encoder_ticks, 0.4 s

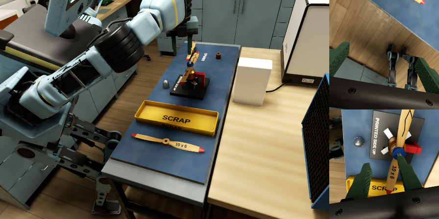R joints 150 4 -97 64 -64 98 -30, 550 7 183, 0 0 -100, 100 0 0, 44. L joints 4 139 51 89 132 -99 35, 482 298 273, 0 0 -100, 0 -100 0, 110. Torso joints 315. Base. Camera 502 -753 577, -4 74 -67, 100 -2 -9
3757,2088,949,2774,1325,3162,1710,44,2099,3629,2625,3057,3548,921,2449,110,315,0,0,2048

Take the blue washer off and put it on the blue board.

3753,2061,920,2682,1327,3163,1882,44,2099,3630,2625,3058,3548,921,2449,110,315,0,0,2048
